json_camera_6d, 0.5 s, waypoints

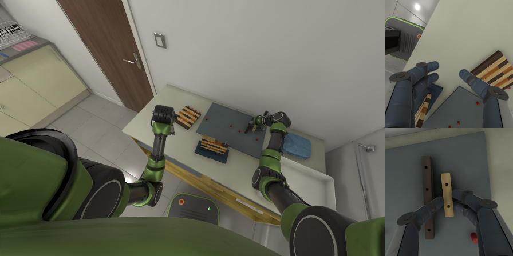R 450 -4 919, 16 29 94, 86 43 -28, 13, tips 0 -16 146, 12 13 147, -12 13 147. L -122 5 766, 0 54 84, -5 -84 54, 35, tips 0 27 145, 12 -25 146, -12 -25 147. Base. Camera 800, 0 -54 -84
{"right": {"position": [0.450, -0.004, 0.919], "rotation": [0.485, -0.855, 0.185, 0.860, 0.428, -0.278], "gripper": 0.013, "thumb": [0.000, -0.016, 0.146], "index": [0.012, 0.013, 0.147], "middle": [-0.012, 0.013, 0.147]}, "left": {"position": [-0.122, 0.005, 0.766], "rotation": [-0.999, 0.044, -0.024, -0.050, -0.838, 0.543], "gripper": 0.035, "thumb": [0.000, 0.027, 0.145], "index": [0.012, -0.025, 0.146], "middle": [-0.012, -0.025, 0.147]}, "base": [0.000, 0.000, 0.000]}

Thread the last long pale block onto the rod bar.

{"right": {"position": [0.451, -0.016, 0.899], "rotation": [0.485, -0.855, 0.185, 0.860, 0.428, -0.277], "gripper": 0.000, "thumb": [0.000, -0.011, 0.144], "index": [0.012, 0.009, 0.145], "middle": [-0.012, 0.009, 0.146]}, "left": {"position": [-0.122, 0.005, 0.766], "rotation": [-0.999, 0.044, -0.024, -0.050, -0.838, 0.543], "gripper": 0.035, "thumb": [0.000, 0.027, 0.145], "index": [0.012, -0.026, 0.146], "middle": [-0.012, -0.026, 0.146]}, "base": [0.000, 0.000, -0.001]}
